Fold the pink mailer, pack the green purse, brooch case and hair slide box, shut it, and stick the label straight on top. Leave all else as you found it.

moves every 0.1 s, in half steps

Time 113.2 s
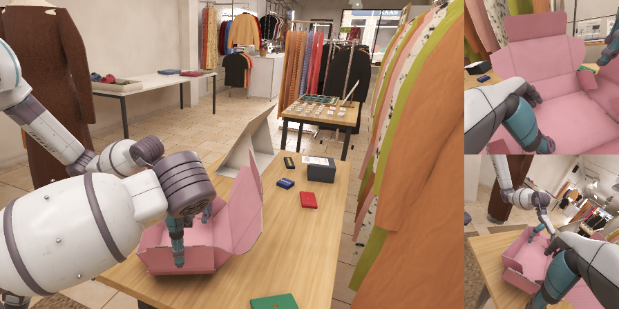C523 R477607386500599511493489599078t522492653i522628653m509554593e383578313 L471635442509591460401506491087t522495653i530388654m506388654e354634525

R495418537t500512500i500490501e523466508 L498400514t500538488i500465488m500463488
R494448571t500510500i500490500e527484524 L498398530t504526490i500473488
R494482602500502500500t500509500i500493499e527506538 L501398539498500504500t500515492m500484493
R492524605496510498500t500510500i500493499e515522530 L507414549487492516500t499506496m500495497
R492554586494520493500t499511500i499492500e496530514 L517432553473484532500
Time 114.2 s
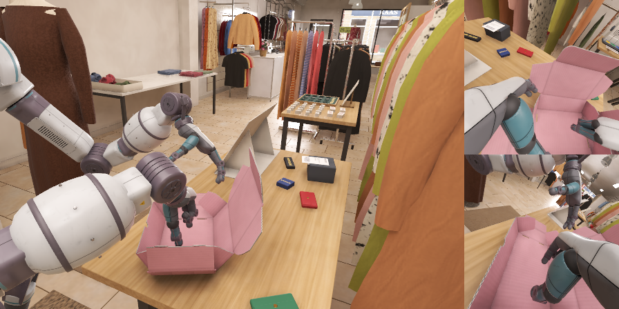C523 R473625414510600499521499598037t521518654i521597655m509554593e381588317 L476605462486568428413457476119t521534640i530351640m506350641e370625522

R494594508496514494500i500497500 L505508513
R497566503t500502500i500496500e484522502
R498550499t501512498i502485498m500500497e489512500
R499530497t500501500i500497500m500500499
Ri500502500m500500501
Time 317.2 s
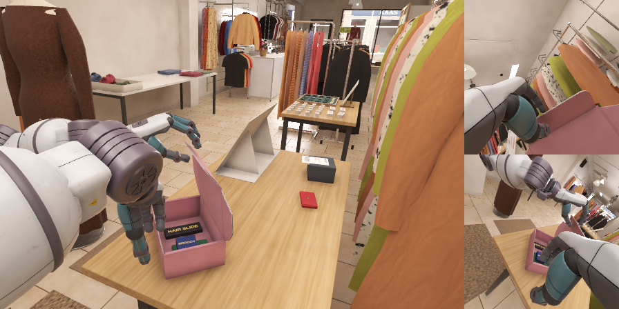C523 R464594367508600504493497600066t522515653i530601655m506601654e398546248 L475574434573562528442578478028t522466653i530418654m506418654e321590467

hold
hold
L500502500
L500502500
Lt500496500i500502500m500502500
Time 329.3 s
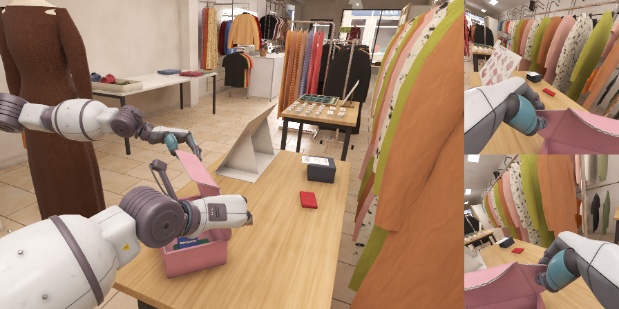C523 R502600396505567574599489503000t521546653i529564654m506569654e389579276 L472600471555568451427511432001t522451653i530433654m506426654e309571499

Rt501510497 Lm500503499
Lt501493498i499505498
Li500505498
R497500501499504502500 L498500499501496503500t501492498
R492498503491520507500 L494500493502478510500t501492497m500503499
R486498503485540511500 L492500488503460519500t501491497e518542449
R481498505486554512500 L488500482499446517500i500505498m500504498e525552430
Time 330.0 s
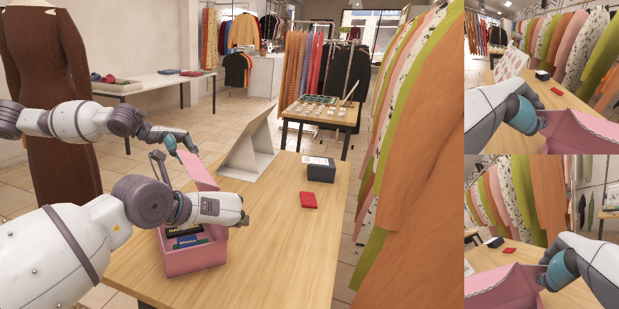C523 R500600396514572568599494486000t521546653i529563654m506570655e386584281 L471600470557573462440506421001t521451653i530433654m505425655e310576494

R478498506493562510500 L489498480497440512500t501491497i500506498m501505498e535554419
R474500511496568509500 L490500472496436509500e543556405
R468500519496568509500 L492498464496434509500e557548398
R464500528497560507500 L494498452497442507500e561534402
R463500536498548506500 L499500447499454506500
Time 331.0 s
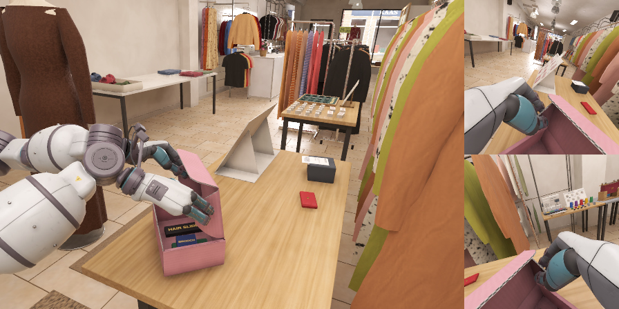C523 R486601403555568549570494429001t524547653i529571656m506565653e365603315 L466602454574567503498507400002t523451653i530427655m506430653e321593461

R460540502510498465500 L470540474513502469500t499492497
R461546499510496465500 L470544479514502467500e438528497
R466548498510496467500 L471546481515502470500
R470550498509498469500e443516471 L476548485514502471500
R476552496508498471500 L478550486514502473500
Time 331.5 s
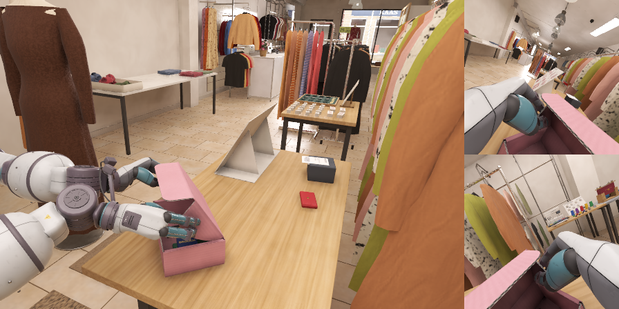C523 R478610401572545553566480427001t524547653i529571656m506565653e348609306 L458610451589545511502519402002t524451653i530426656m506430653e306600460

R480554491507498473500t497507497m500500499 L479552493515502474500
R486552487507498475500 L480548500515500476500
R492538492503498482500 L488534502509500484500
R498522499 L496518498503502493500
Li500512496
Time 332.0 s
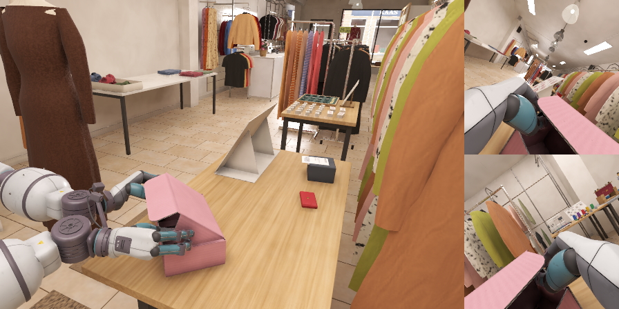C523 R476616398578530555562473426001t523545653i530568656m506565652e341611303 L455617452594530514506526404001t522450653i530428655m506430653e300603458

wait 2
Rt498505499i500493498
Rt500501500i500499500
Rt500499500i500501500
Rm500501500
Rt499499499i500500499m500502500
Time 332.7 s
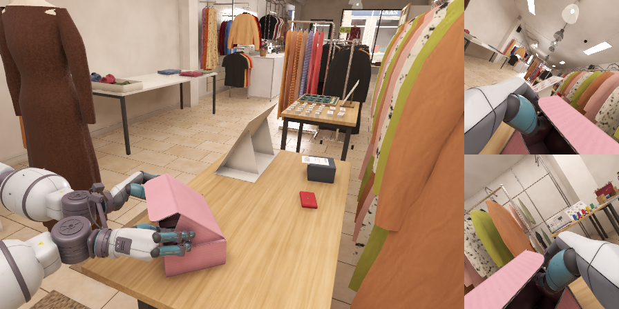C523 R476617398578531555562473427003t523544653i530571656m506565652e341611303 L455618451594531514506526404001t522451653i530428655m506430653e300603458

R499502502500500500500t500498500i500500499m500503500
Rt500496500i500503499m500505500
R500502500t499492501i500509499m500509501
Rt499489501i500515499m500513502
Rt499487501i500515499m500514502
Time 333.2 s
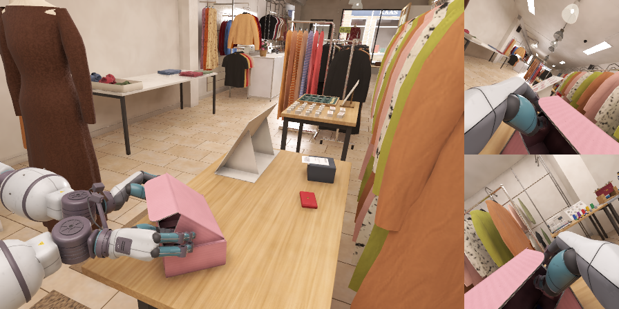C523 R476617399578531555562473427016t523539653i530577655m506573653e341611304 L455617451594531514506526404001t523451653i530429655m506430653e300603458

Rt499487500i500511500m500514501 Lt498492498
Rt499488500i500508500m499513501
Rt500488500i500508500m499512500
Rt500488500i500510500m500512500
Rt500488500i500511500m500511500
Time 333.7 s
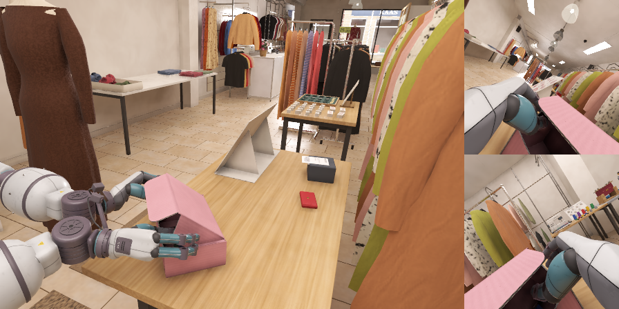C523 R476617398578531555562473427057t521518654i530596655m506596654e341611303 L455618451594531514506526404001t523451653i530429655m506430653e300603458

Rt500488500i500511500m500511500
Rt500488500i500511500m500511500
Rt500488500i500511500m500511500
Rt500488500i500511500m500511500
Rt500489500i500511500m500511500
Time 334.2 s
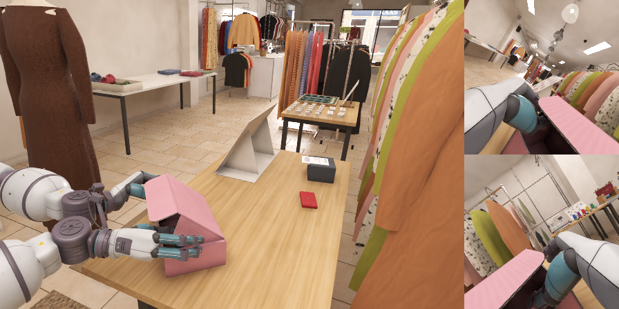C523 R476617398578531555562473427093t521500654i530614655m506613655e341611303 L455618451594531514506526404001t522451653i530429655m506430653e300603458

Rt500489499i500511500m500512500
Rt500491499i500510500m500511500
hold
Rt500499500
hold
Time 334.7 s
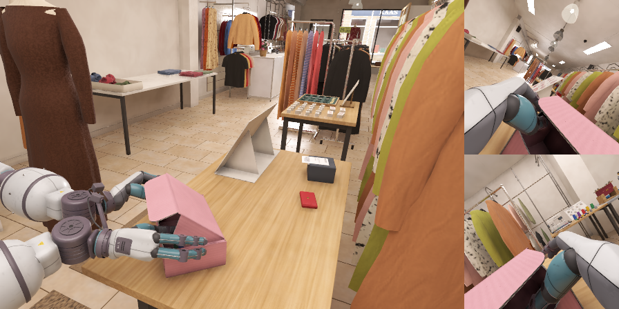C523 R476617398578531555562473427119t521488652i530627654m506627655e341611303 L455618451594531514506526404001t522451653i530429655m506430653e300603458

hold
hold
hold
R491498496
R466494488
R441490479e458502467
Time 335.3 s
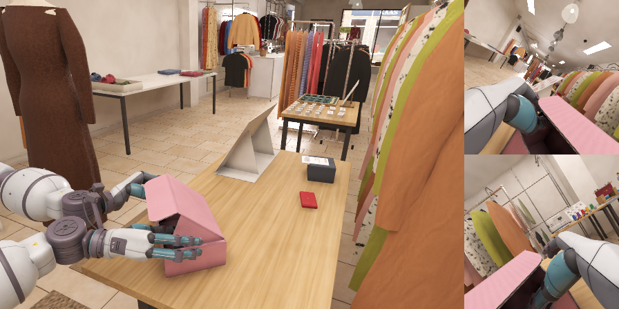C523 R472617397578531555563473427118t521489653i530627654m506627655e338611302 L455618451594531514506526404001t523451653i530429655m506430653e300602458

R430488476e450502459
R439484470e453498456
R458480451e460494446
R483466434497496501500e483486428
R510452426489488506500e518472401
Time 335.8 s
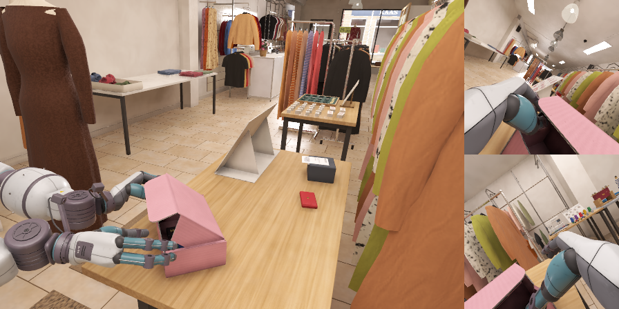C523 R460611385576533556564473428118t521489653i530627654m506627655e328610289 L455618451594531514506526404001t522451653i530429655m506430653e300602458

R531438437480478511500e559456386 L501502498502500501500
R544426462472468514500e591442389
R548430484468462519500
R547430496464460519500
R547434503461458520500
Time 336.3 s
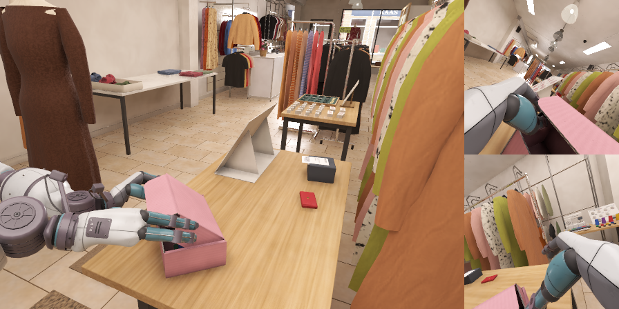C523 R469596379556554563583468454118t521489653i530627654m506627655e352594262 L455618451594531514506526404001t522451653i530429655m506430653e300602458

R548442505460456522500
R550448510459454526500e640380453
R549456519457454525500e618408494
R547466533454450526500e605440534
R545474541454448526500e603458566
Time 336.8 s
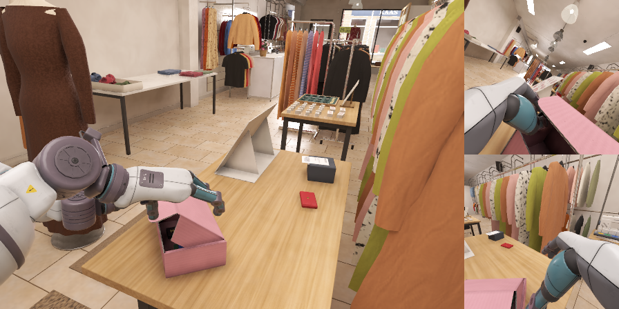C523 R480585383515586549598480506118t521489653i530627654m506627655e385569255 L455618451594531514506526404001t522451653i530429655m506430653e300602458

R542484550456450527500e604458583
R537494557457452525500e604450592
R533508566457452525500
R528520577455450524500 Lt497492497i499512496
R525532589454450526500
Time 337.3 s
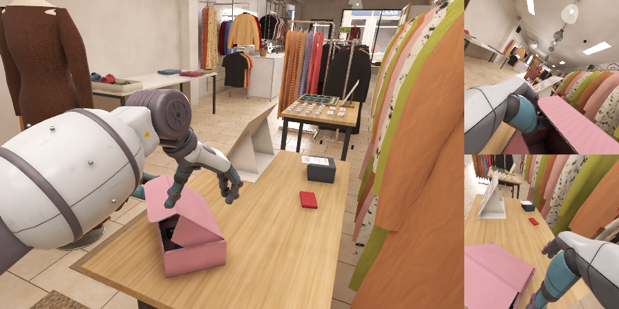C523 R487587397481598511587512549118t521489653i530627654m506627655e410558280 L455618451594531514506527404001t522451653i530429655m506430653e301602458

R523542599452450525500
R517554603455452524500
R511560602459454519500
R507558590464460517500
R505550574470468513500
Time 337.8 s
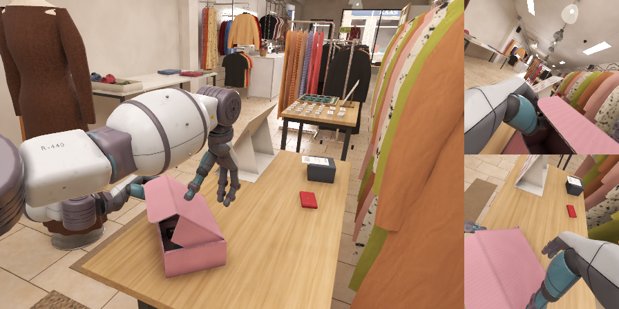C523 R489600419466588466557548567118t521489653i530627654m506627655e423545326 L455618451594531514506526404002t522452653i529429655m506430653e300602458

R504544562476474509500
R502546557479476508500
R500536546484482506500
hold
R503506503
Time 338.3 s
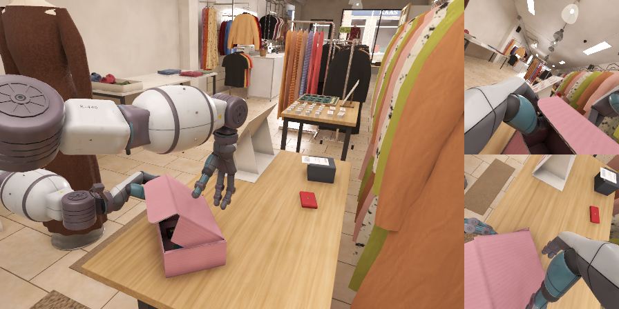C523 R489607429467580449543561567118t521489653i530627654m506627655e420536358 L455618451594531514506526404002t522452653i529430655m506430653e301602458

hold
hold
Li500510497
hold
hold
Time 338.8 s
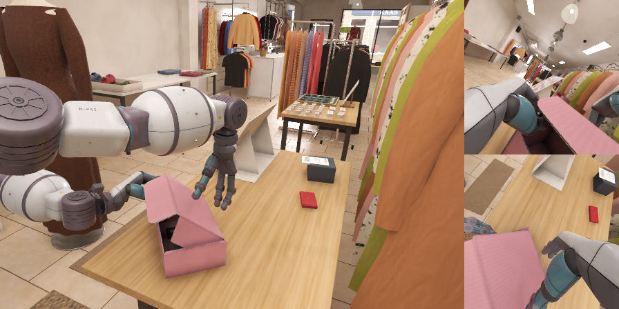C523 R490607429467580450544560567118t521489653i530627654m506627655e421536357 L455618451594531514506526404002t522452653i530430655m506430653e300602458

hold
hold
hold
R496512498499502502500 Lt499495499i500505498
R493526495497502501500 Lt500499500i500500501
R491534492497504503500 Lt500501500i500499500m500499500
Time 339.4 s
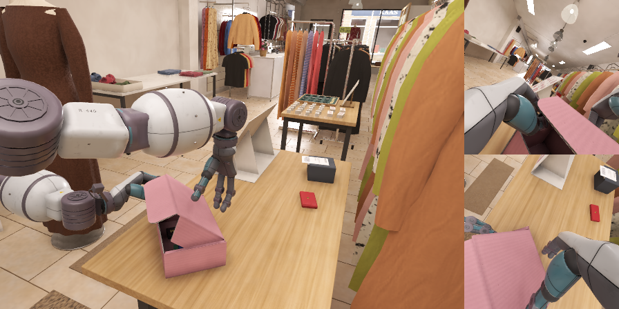C523 R489609428466580450544561566118t521489653i530627654m506627655e420537357 L455618451594531514506526404003t522453654i530429656m506430653e300602458

R492532492497504503500
R492530492497504503500 Lt499501499i500499499m500498500
R492530492497504501500 L496500498t499501499m500498500
R493520495 L472496490t499505499i500495499m500495500e479502508
L446490479t499511500i500492499m500491501e458506512
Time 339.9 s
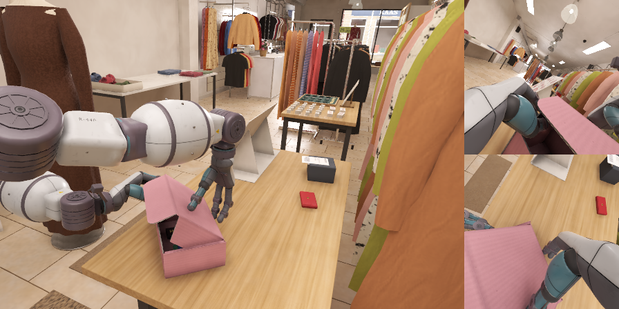C523 R487616427463578449545563563119t521487652i530627654m506627655e419540358 L453618450594531514506527404008t522455653i530427655m506427653e299602458

R499504497500500500500i500498501 L429486472i500492499m500490501e445508511
R499504497t501506502i500495501m500498500 L428484469i500495500e444510504
L431480464497498503500m499498500e447510497
L435476455493496506500m499501500e457512484
Rt500504501i500500499m500497500 L454466444488492508500e483516462
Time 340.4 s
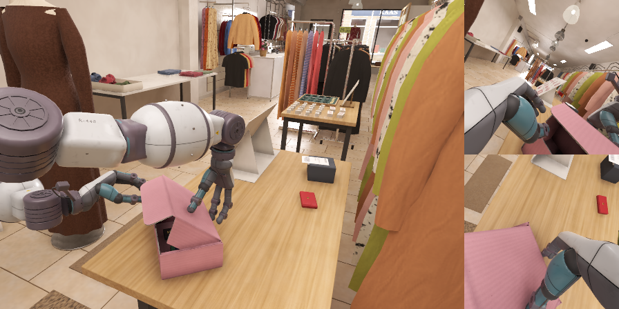C523 R487617426463577449545563563110t521491653i529619657m506626655e419540358 L435613442593533514506524403026t521465653i530419655m506418654e286605459

R500500500 L479460437484488513500e513520440
L513456429480484517500e552520414
Rt500502501i500503499 L537454424475482522500e582516396
Rt501501500i501504498 L550452424473482523500i500501500e599508386
Rt504497500i501511497m500504500 L554458425475484524500i500504499e603498387
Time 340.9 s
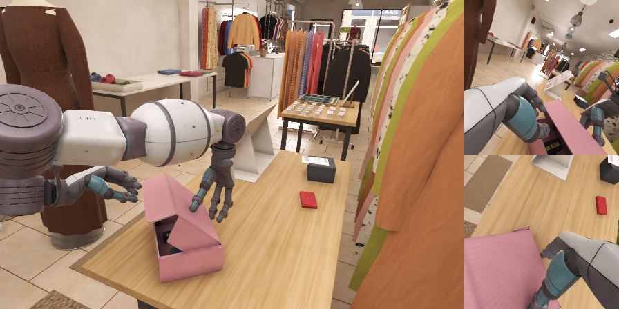C523 R487616426463578449545563563107t517492653i529615657m506623655e418539359 L436604427586548518515510402027t521465653i529417655m505419654e298609438

Rt505497500i501512497 L555476447481488518500e589490414
Rt507498501i501513497 L557498474489492511500i501503499e568486447
Rt510500501i500507498 L547526496i501503500e540490478
Rt510503502 L538540508497500501500e519494495
R497502501503502497500t507505502 L528548510e508498501
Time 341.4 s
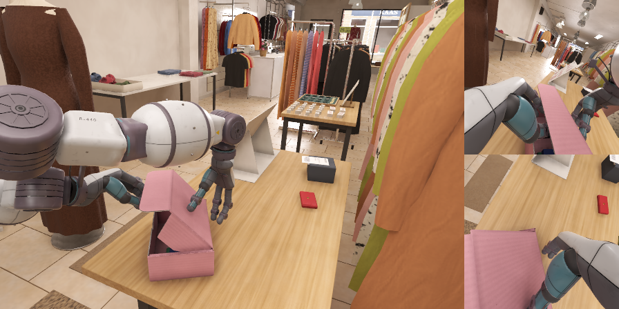C523 R487616426463577448545564563119t521485651i530628654m506627655e418539359 L448605418579559519523500403025t521465653i530421654m505419654e312607425

R498502499506502496500t506505502i500499500 L525548508i500499500e506498501
R498506495509502493500t503505502 L519544506e504498500
R497506492514500488500 L515536504e504498500
R492510488520500483500t500505501 L500530500i500499500
R488518482526500481500t499504501e501556381 L483526493
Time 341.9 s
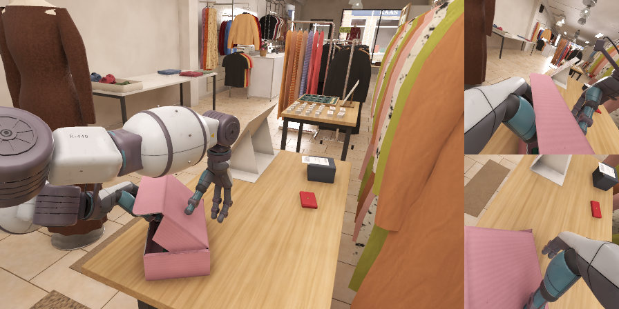C523 R487617426469584456549554568119t524487652i530627654m506627655e420546345 L452616420579559518523500403025t521465653i530420654m505419654e313607425

R489514485521502487500t499505501 L485512494t501499500
Rt500506502
Rt501506502 L504500502
R501514498503500497500t502506502 L505502504
Rt502507502
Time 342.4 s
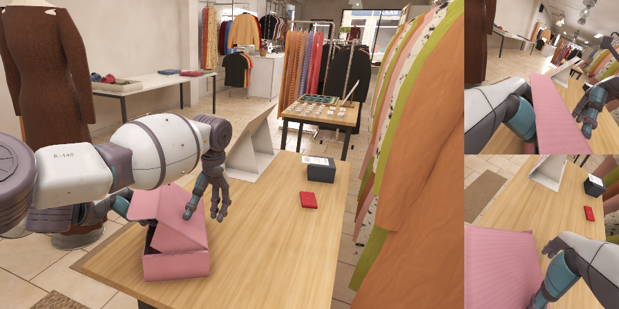C523 R486618425472588462552547572119t521486652i530627654m506627655e420550336 L450618419579558518522500402025t521465653i530419654m505419654e310607425

hold
R498510495t502509503
hold
L502498501
Rt502509503 L489498500t501500500
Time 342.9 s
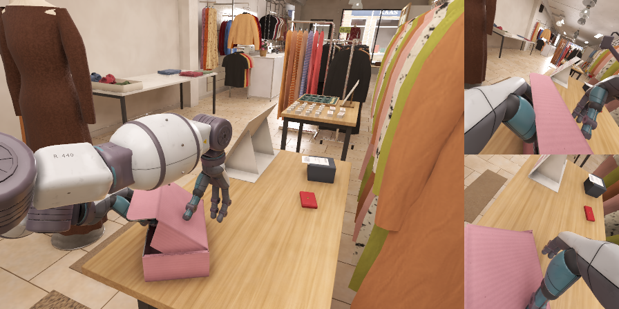C523 R485618425472588462551547572119t521488652i530627654m506627655e420550336 L450618419579558518522500402025t521464653i530419654m505419654e310607425

L477500497
L468502497
L465502496
L459500495e468508508
Rt502505501 L451500492e463510510
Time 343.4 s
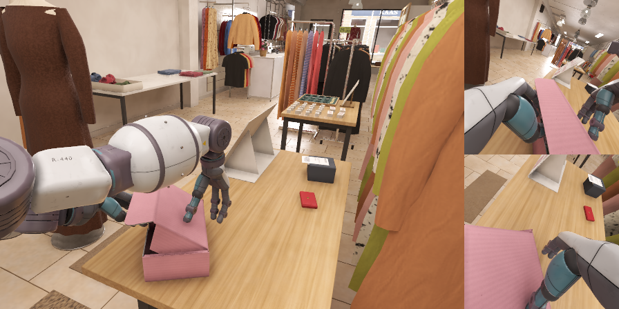C523 R485619424473589463552546572115t521491653i530627654m506627655e420551335 L442618418579559518522500403025t522464653i530419654m505419654e303609426

Rt502504501 L445500492e456510507
L442498493t499500500e452510506
Rt502503501 L444494494e455508505
L449490493e461506505
Rt502501500 L463472495e477504503
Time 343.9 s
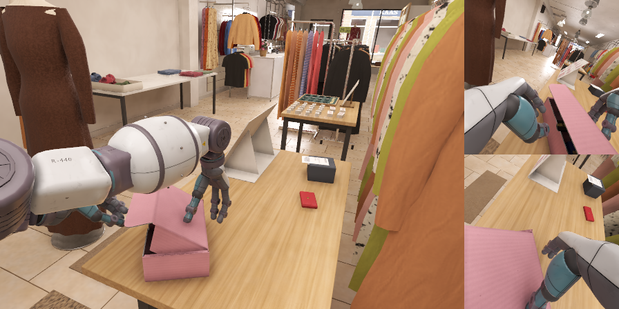C523 R485619424473589463552545572114t522492654i530627654m506627655e420551334 L428617416579559518522500403025t521464653i530419654m505419654e292612428

Rt502500500 L479446498e497500501
L490432498e512498497
Rt501499500 L494434498e517498496
Rt501499500 L496458498e514498497
Rt501499500 L500484500
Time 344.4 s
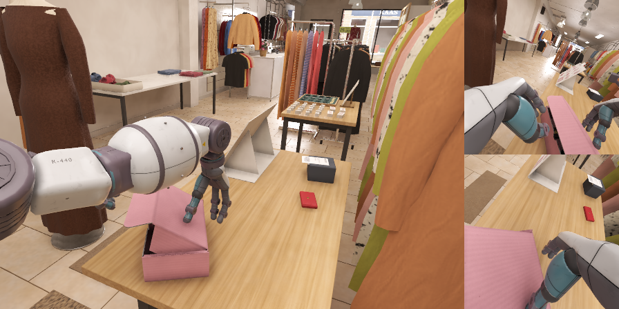C523 R485619424473589463552545573116t522491653i530627654m506627655e420551334 L424603415579559518522500403025t521464653i530419654m505419654e293612427

R500502500t501499500
hold
Rt501500500i500499500
R499502497500502500500t500504501i500494501m500497500 L506494502500504500500
R500502496497504503500t499507500i500491500m500493500 L515482504500510500500
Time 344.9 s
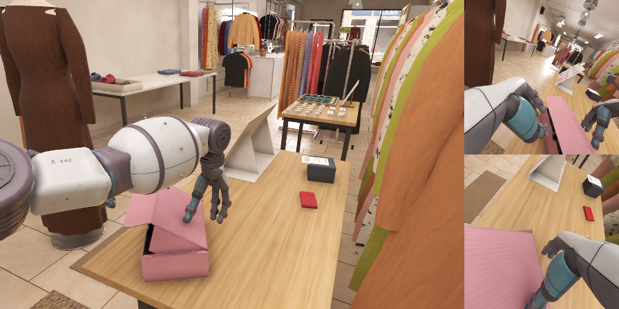C523 R485619424473589463552545572113t522491653i530623655m506626655e419551334 L425601416579559517521500402025t521464653i530419654m505419654e294611428

R499504493494506504500t499510500i500489500m500490500 L523474508500516500500
R498504495494506504500t500511500i500490500m500489500 L527472509500518500500
R498504495494506504500t501511500i500495500m500489500 L526474511500518500500
R498504495496504505500t501507500i500495500m500495500 L527476509500516500500e514492532
R499504493496506505500t502507501m500495500 L525484507500512500500e517492527
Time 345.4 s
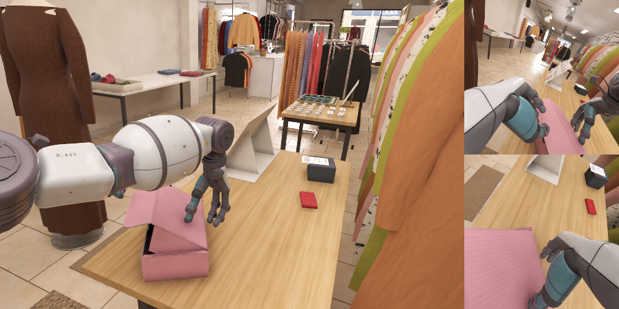C523 R485619423468586460553551567091t520500653i530612655m506612655e420550337 L431596417580559506508500400025t521464653i530419654m505419654e297610435

R499504493494506504500t502503501i500499500m500499500 L528492505501508498500
R498504495494506504500t502512501i500494501m500496500 L529500504
R498504495494506504500t502522500i500487500m500493499 L529506504500502500500
R498502495496506505500t503534498i500480499m500489499 L529508504
R498502495496506505500t503530497i500483498m500490499 L528508505
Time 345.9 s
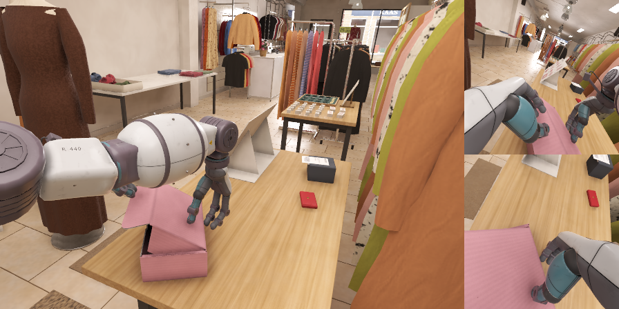C523 R484619421462582457554557562063t520518654i529599655m506604654e420548341 L438595418581559503504500400025t521464653i530419654m505419654e302609436

R498504495494506504500t502488500i500511500m500505501 L522506505
R498504495494506504500t501474500i501520500m500509501 Le508496506
Rt500468500i500518500
Rt500485499i500505500
Rt499499500i500499500
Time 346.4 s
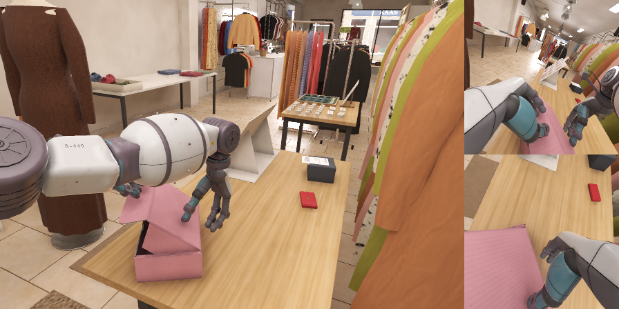C523 R484620420458579456555561558088t522501653i530611654m506609655e420547343 L441596419581559503504500400025t521464653i530419654m505419654e304608437

Rt499505501i500498500
hold
Rt500503500 L500506500
L495518496
L492532494500502500500
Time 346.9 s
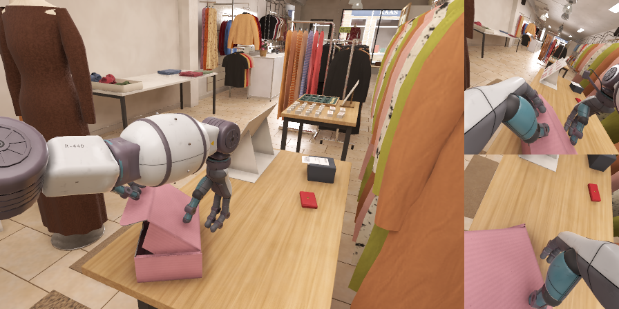C523 R484620420458579456555561558082t521507653i530609654m506609655e420547343 L441597418581559503504500400025t521464653i530419654m505419654e303608436

L495542496
L502542501m501500501e487502505
L513542501e498500504
L518542503e504500502
L523542501e506500496
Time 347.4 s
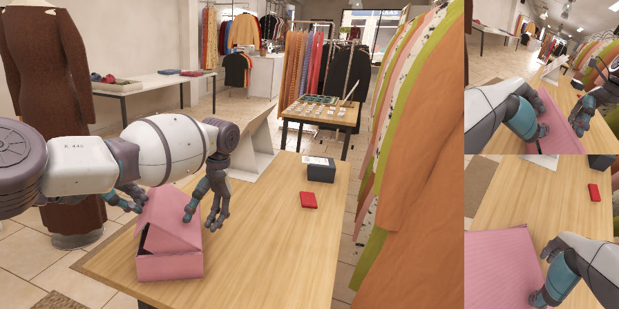C523 R484620420458579456555561558082t521507653i530609654m506609655e420547343 L442608418581559503503500400024t521464653i530420654m506420655e300609437

L523536503e508498497
L517520501
Lm499500500
Li500499501
Ri501498501
hold
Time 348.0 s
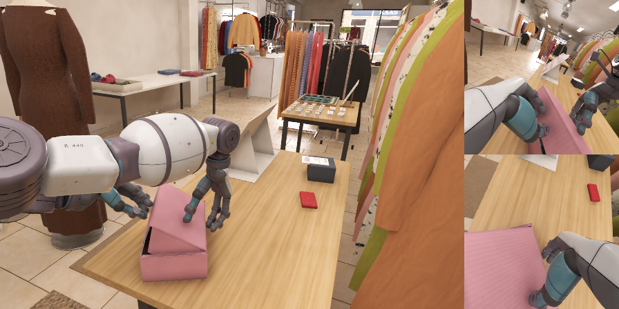C523 R484619420458580456555561558083t521507653i529611654m506609655e420547343 L445612419581559503503501400024t521464653i530420654m506420655e301608436

R500502496500502500500i501497501 L508508501
R500502489500504500500i501497500 L516516503499504502500i500498500
R499504487503506497500 L516522503500506500500
R497506486507504494500i501496500 L510522502
R493508486511502489500i501495500 L498520499i500497501
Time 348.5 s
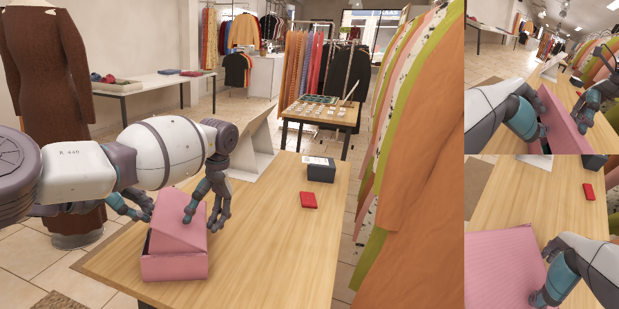C523 R484620419459582460559557557083t521506653i530611655m506609655e420549338 L446615419581558501501501400024t521464653i530421654m505420655e301608437

R490508487514500487500 L490514498i500496501
R491508490512500488500i500495500 L487508499
Li500496501
Rt500502501i500495501
Rt501503501 Li500497501
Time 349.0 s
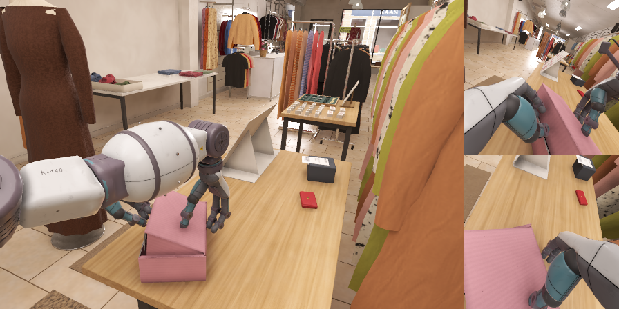C523 R483620417465587465563549560084t521505653i530610654m506609655e419553329 L444618418581559501501500400025t521464653i529420654m505420655e299609437

hold
Ri501496500
Rt501505501i501498500m500499500
R493510495508500492500t501506501i500497500m500498500 L497498501i501496501
R491514492515500485500t501506500i500497500 L489498500e493500510
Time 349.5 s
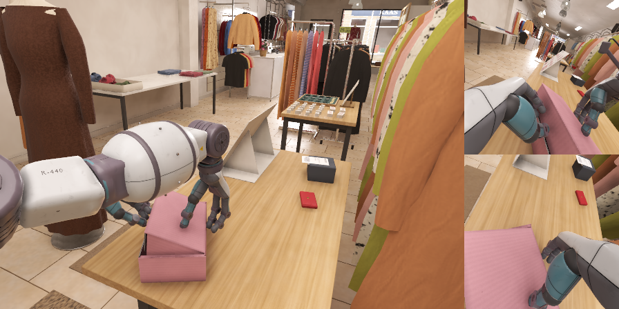C523 R484620417465587466563549560083t521505654i530609655m506609655e419554327 L444618418581559501501500400025t521464653i529420655m505420655e298609437

R490516487519498482500i500498500 L478496500
R491514490515498485500 L471492496500502500500i501498501
R494514493511500489500t499506500i500497500m500498500 L467488497i500502500
R497516497508500492500t499506500i500496500 L467484501i500503499
R497518497507498494500t499507500i500495500m500497500 L467480506
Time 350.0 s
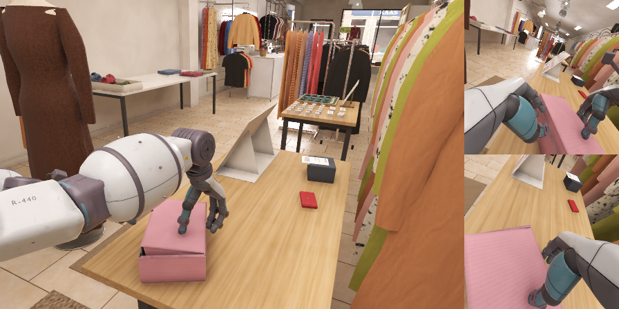C523 R483622417476594476568534565079t522507653i529608655m506606655e416559316 L437615418581559500500500400026t521465653i530418655m505420655e293610439

R500520496507498494500t499508500i501495500 L469478506
R498520495t499506500 L472478505e481500514
R497522497504500495500t499504500i501498500 L473478506e483500514
Rt499502500 L481484505e489500511
R497516497t499501500i501499500m500501500
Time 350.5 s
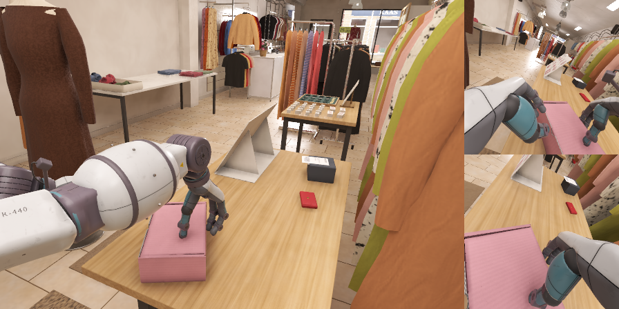C523 R483625416479596480569529566076t522509653i529606654m506604655e415561314 L429610419581559500500500400025t521465653i530419655m505420655e288610442

Ri501500500 L500500500
hold
Rt500501500
R499504497t500506500i500497500m500499499 L496496509506506502500m500501500
R503478497t500517500i500489500m500495499e507488488 L478486532519528512500t501496499i500503499m500502499
